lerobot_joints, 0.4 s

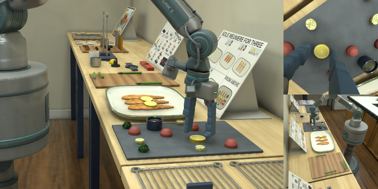R joints 36 56 80 2 48 -75, 545 -363 39, -5 7 -100, -61 79 9, 54. Torso joints 261. Base. Camera 62 -1434 430, 29 93 -25, 96 -29 3
{"j1.pos": 35.8, "j2.pos": 55.9, "j3.pos": 80.2, "j4.pos": 2.2, "j5.pos": 48.4, "j6.pos": -75.0, "grip.pos": 60, "t1.pos": 260.7, "forward.pos": 0.0, "left.pos": 0.0, "turn_left.pos": 0.0}

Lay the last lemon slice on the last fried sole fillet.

{"j1.pos": 35.9, "j2.pos": 57.4, "j3.pos": 79.6, "j4.pos": 2.2, "j5.pos": 47.5, "j6.pos": -75.2, "grip.pos": 60, "t1.pos": 260.7, "forward.pos": 0.0, "left.pos": 0.0, "turn_left.pos": 0.0}
